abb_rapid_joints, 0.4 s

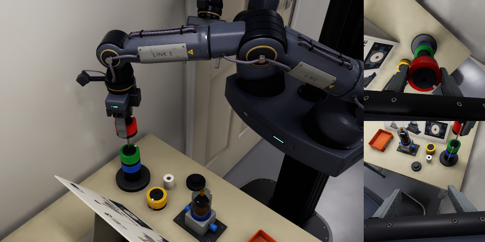R joints 10 -31 -2 146 15 38 -65, 275 -194 1098, 48 38 -79, 62 -78 0, 86. L joints -36 74 4 39 -20 81 0, 548 -157 1019, -1 0 -100, -68 -73 0, 55. Torso joints 587. Base. Camera 822 477 1622, -44 -61 -66, -82 58 1
T_ROB_R: MoveAbsJ [9.5,-30.7,-2.2,146.3,15.3,38.0,-65.3], vmax, fine, tool0;
T_ROB_R: g_MoveTo 85.9;
T_ROB_L: MoveAbsJ [-36.0,73.7,4.1,38.7,-19.8,81.0,0.0], vmax, fine, tool0;
T_ROB_L: g_MoveTo 55.1;
Set_torso [586.5];
Set_base [0.0,0.0,0.0];

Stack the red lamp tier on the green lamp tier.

T_ROB_L: MoveAbsJ [-34.7,76.5,3.6,42.5,-20.2,74.3,0.6], vmax, fine, tool0;
T_ROB_L: g_MoveTo 49.1;
